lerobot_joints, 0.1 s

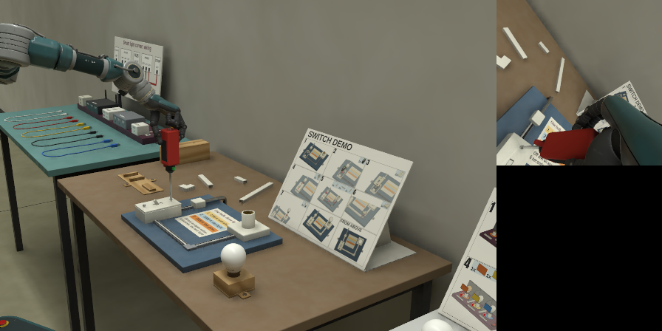R joints 64 130 -86 106 73 -38 15, 203 -682 231, -19 -26 -95, 87 -49 -3, 36, tips 12 16 124, 21 65 126, 4 68 125, -10 43 56, -22 42 51. Torso joints 778. Base. Camera -1173 -1685 688, 84 45 -31, 47 -88 -1
{"j1.pos": 64.1, "j2.pos": 130.1, "j3.pos": -86.0, "j4.pos": 106.0, "j5.pos": 73.3, "j6.pos": -38.1, "j7.pos": 14.9, "grip.pos": 37, "thumb_x.pos": 11.5, "thumb_y.pos": 15.9, "thumb_z.pos": 124.0, "index_x.pos": 21.3, "index_y.pos": 65.3, "index_z.pos": 125.6, "middle_x.pos": 4.0, "middle_y.pos": 68.3, "middle_z.pos": 125.4, "ring_x.pos": -9.9, "ring_y.pos": 42.7, "ring_z.pos": 55.9, "little_x.pos": -22.1, "little_y.pos": 42.3, "little_z.pos": 50.6, "t1.pos": 778.3, "forward.pos": 0.0, "left.pos": 0.0, "turn_left.pos": 0.0}

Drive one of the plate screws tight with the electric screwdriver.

{"j1.pos": 64.1, "j2.pos": 129.9, "j3.pos": -86.2, "j4.pos": 105.9, "j5.pos": 73.3, "j6.pos": -38.0, "j7.pos": 14.8, "grip.pos": 22, "thumb_x.pos": 15.0, "thumb_y.pos": 64.7, "thumb_z.pos": 105.2, "index_x.pos": 19.9, "index_y.pos": 39.1, "index_z.pos": 114.3, "middle_x.pos": 5.5, "middle_y.pos": 45.4, "middle_z.pos": 115.1, "ring_x.pos": -10.0, "ring_y.pos": 42.8, "ring_z.pos": 55.7, "little_x.pos": -21.8, "little_y.pos": 42.4, "little_z.pos": 50.5, "t1.pos": 778.2, "forward.pos": 0.0, "left.pos": 0.0, "turn_left.pos": 0.0}
